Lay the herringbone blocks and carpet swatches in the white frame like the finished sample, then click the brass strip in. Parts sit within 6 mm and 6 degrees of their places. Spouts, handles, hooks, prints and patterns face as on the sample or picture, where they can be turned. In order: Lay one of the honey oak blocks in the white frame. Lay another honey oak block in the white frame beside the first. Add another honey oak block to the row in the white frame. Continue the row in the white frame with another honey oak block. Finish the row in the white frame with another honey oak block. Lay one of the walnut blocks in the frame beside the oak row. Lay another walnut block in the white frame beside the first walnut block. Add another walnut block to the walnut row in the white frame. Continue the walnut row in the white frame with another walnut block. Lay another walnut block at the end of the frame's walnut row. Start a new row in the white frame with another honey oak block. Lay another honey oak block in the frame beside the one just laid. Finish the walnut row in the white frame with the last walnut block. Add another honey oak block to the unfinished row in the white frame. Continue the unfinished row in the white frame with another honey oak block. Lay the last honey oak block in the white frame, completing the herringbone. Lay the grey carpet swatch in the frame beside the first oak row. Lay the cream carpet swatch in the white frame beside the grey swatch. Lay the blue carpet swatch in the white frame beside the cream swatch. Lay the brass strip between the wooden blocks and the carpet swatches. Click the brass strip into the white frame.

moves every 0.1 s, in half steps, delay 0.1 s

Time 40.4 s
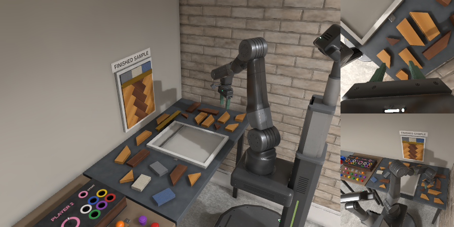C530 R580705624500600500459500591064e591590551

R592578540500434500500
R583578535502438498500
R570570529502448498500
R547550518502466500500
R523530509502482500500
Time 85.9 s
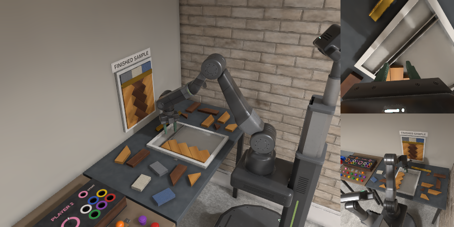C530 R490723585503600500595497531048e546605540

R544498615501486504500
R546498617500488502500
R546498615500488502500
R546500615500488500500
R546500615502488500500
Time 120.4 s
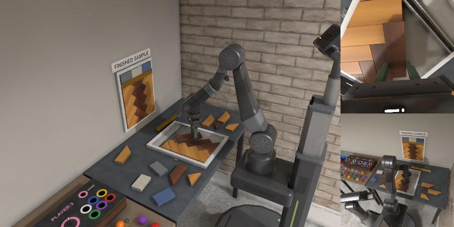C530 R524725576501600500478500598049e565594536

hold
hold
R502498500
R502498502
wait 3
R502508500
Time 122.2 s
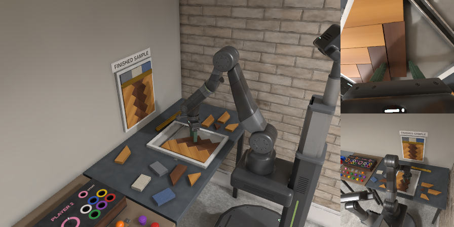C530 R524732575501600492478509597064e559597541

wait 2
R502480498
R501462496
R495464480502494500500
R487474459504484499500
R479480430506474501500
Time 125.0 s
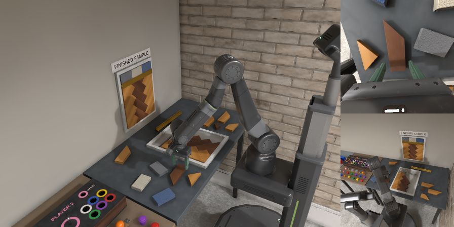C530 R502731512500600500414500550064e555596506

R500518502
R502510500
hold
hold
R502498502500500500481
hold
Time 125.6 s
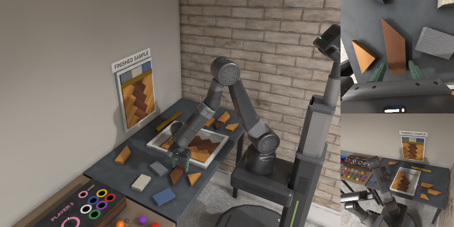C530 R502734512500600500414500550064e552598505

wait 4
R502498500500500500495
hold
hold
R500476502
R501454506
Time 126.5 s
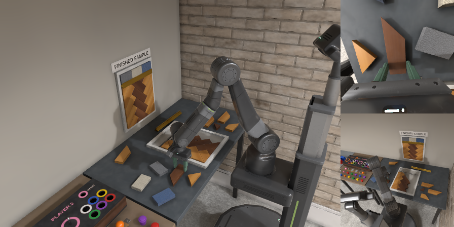C530 R502734512501600500414500550049e552598505

R507446523500506502500
R510452547500516500500
R513464581500526500500
R516476609500534500500
R520486622500538500500
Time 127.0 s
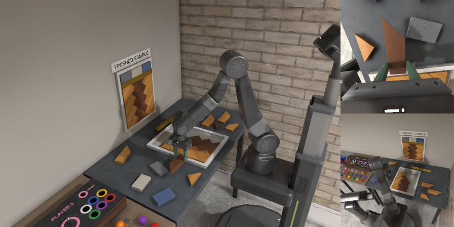C530 R503722523500600500420500560049e562593511

R521494626500540500500
R521500628502542500500
R519500629502542500500
R519504629502540500500
R521508626502540500500
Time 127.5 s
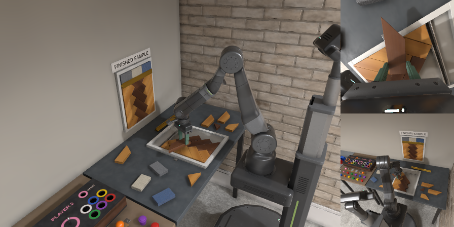C530 R509721557500600499449501586049e562593527

R519514614502538500500
R515516597502530500500
R510514563502520500500
R506510529500510500500
R503504510500504502500
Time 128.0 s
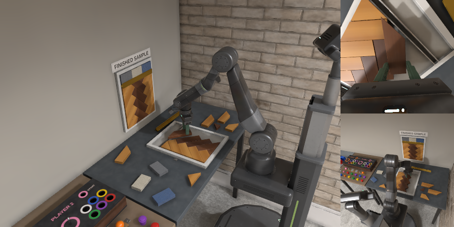C530 R513724585501600500477500597049e558598541

R500502502
hold
hold
hold
R502506500
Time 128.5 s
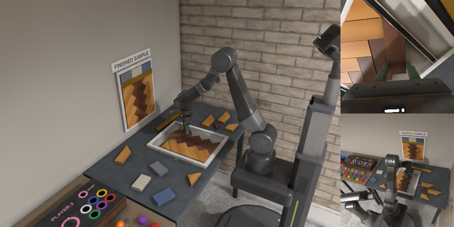C530 R513725587500600500479500598049e558598543

R502516502
R500520500500500498500
R500520498
R499516494492500499500
R497512490484500498515
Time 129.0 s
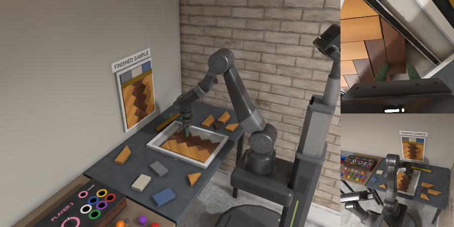C530 R513730586501600499479502598049e555601544

R497506494488500498500
hold
hold
hold
hold
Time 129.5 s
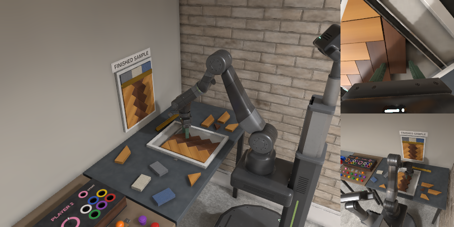C530 R512732586502600492479509597064e553603547

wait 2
R502480500
R500462498500498500500
R483462490500494500500
R459474479502486500500
R429482469504476501500
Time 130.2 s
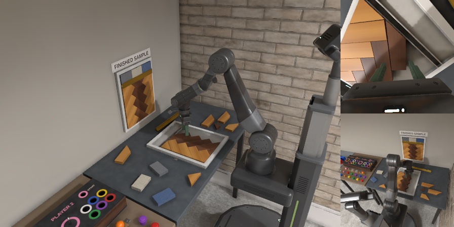C530 R511726585503600492477509597064e555601544

R406486458504470503500
R395492451504466503500
R391496452506464503500
R391498452504464503500
R390498450505464505500
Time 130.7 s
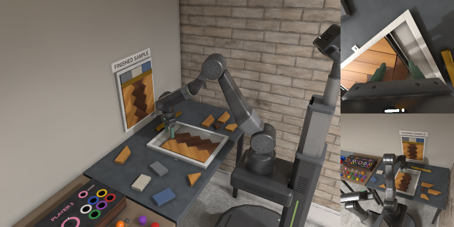C530 R485723574503600497450504586064e544605537

R390500450503464504500
R390500450501464504500
R391500452500464502500
R391498452500464502500
R391506452500462502500
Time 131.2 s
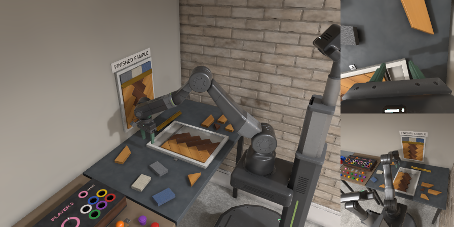C530 R454723560501600500423501564064e528618530

R393512454500464502500
R404520458498468502500
R419522464498474502500
R449518479500482502500
R476514489500490502500
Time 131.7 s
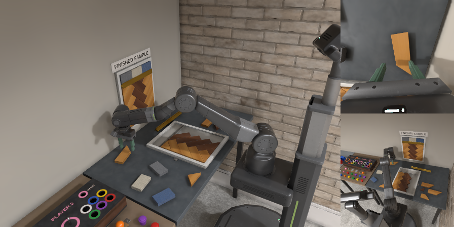C530 R425727548501600500407501536064e511641524

R492506497
R500504500
hold
hold
hold
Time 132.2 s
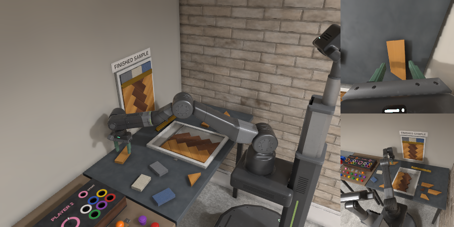C530 R422730546500600500405500532064e508645523

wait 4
R502496502
hold
hold
hold
R502510502
R504520501
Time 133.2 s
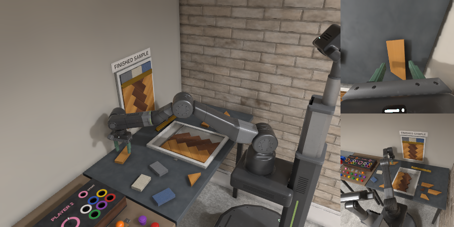C530 R422730546500600500405500532064e508645523

R504524501
R502518502
R502510500
R502502500
hold
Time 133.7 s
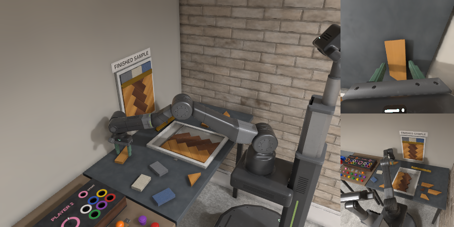C530 R422735547500600500405500532064e507647523

R502498502500500500481
hold
hold
hold
hold
hold
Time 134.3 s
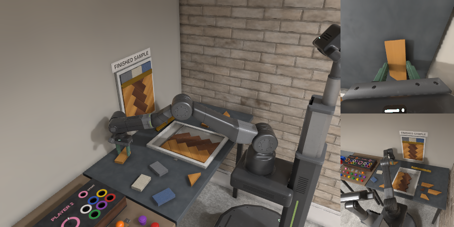C530 R422735547500600500405500532049e507648523

hold
R504498499500500500495
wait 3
R502474500
R504452501
R522444511500496500500
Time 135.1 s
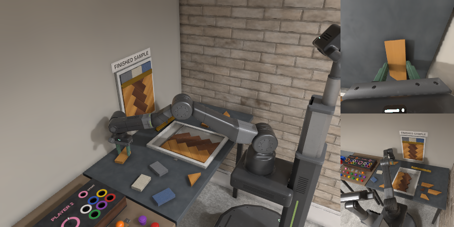C530 R422733547500600500405500532049e508647523

R543452522500494500500
R573462537500490500500
R597472550500486500500
R608484556500484500500
R613494558500484500500
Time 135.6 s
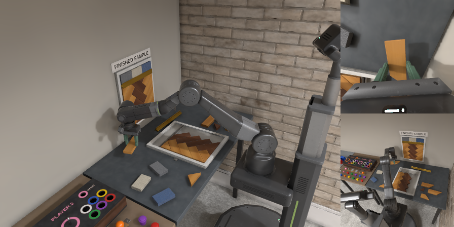C530 R437722554500600500403500525049e519628527

R613498558500482498500
R613496558500482498500
R613498558500484500500
R615498557500484500500
R613498558500484498500
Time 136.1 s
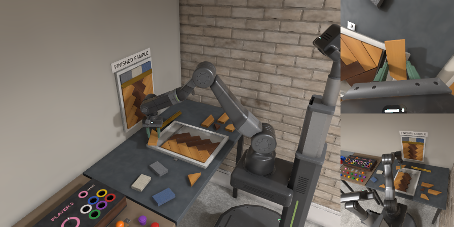C530 R468722570500600500400500508049e536611535

R610496556500484498500
R612498556500484500500
R613498558502482500500
R613502558502482500500
R610508556500484498500
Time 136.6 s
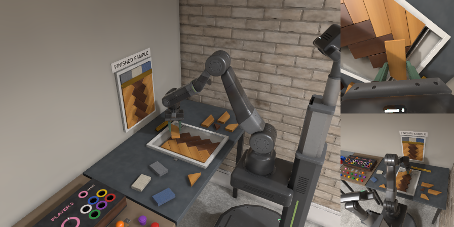C530 R499721587500600500400500492049e552601542

R599512549500486498500
R584514541500488500500
R554510527502492500500
R526508515502496500500
R510506503
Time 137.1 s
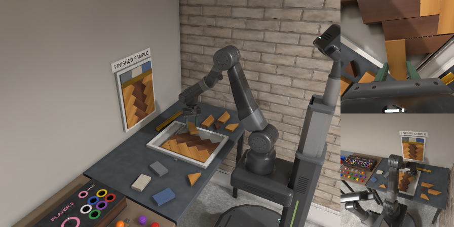C530 R523725599500600500402500480049e562598549

R504502499
hold
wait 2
R500498498
R499498496
R499498496
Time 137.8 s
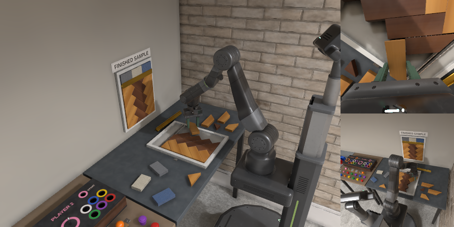C530 R524726600500600500402500479049e562599550

hold
hold
R500504500
R500508502
R500510500
R502510498
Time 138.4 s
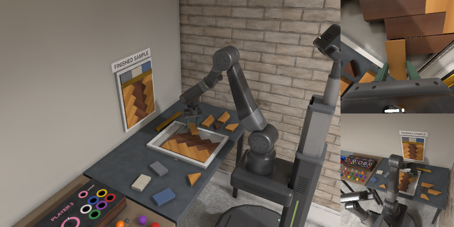C530 R524727600500600500402500479049e561599550

R501508494
R499506492
R499506494
R499510496
R502514498
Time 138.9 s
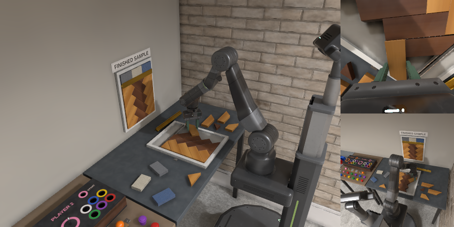C530 R524730599500600500402500479049e560600551

R502514498500500500510
R502508498500500500508
hold
hold
hold
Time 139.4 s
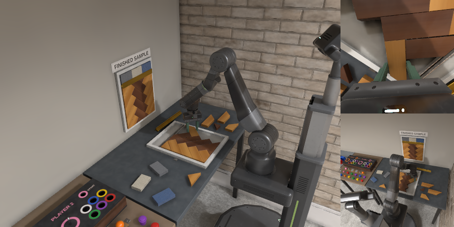C530 R523733599500600500402500479058e558602552

hold
hold
hold
R502480500
R504462499500500500507
R524458501500508500500
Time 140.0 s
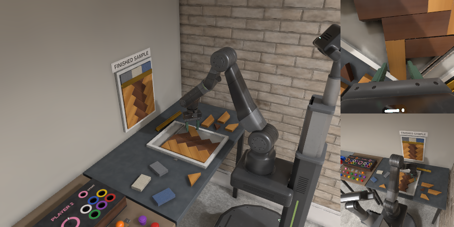C530 R524730599500600500402500479057e559601551

R549466504500520500500
R582476507500532500500
R608482512500542500500
R625490512500550500500
R629498511500552500500
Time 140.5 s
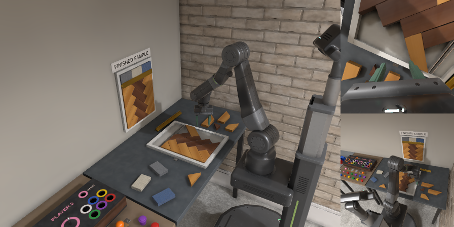C530 R544723601500600500400500507064e572594548

R629506511500550498500
R627512513500550498500
R616518511500546498500
R598522509502538498500
R563522506502526498500
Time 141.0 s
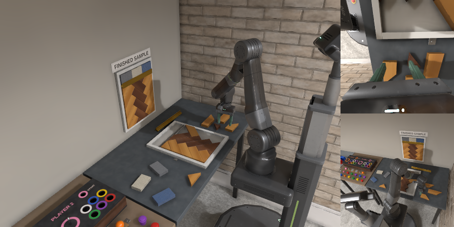C530 R578726604499600499414500551064e586591551

R533516504500512498500
R512510500500504498500
R502506500
hold
hold
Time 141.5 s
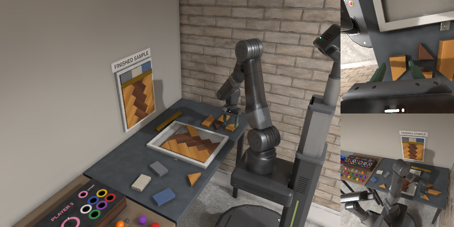C530 R584729605500600500419500559064e588593555

hold
R500510500
R498520500
R498522500
R500518498
R500510498
